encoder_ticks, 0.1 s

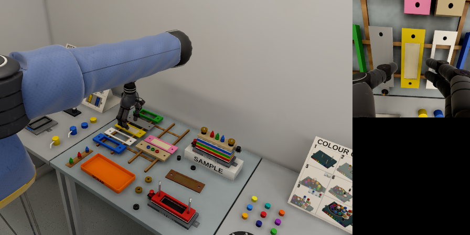R joints 86 8 -114 75 -64 2 -21, 817 65 63, 0 1 -100, -100 0 0, 60, tips 0 -42 176, 15 40 178, -15 41 178. Torso joints 907. Base. Camera -131 -750 948, 72 41 -56, 54 -84 7
3024,2137,746,2905,1315,2071,1807,60,0,-42,176,15,40,178,-15,41,178,907,0,0,2048

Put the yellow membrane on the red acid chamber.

3013,2131,742,2886,1319,2079,1790,60,0,-42,176,15,40,178,-15,41,178,907,0,0,2048
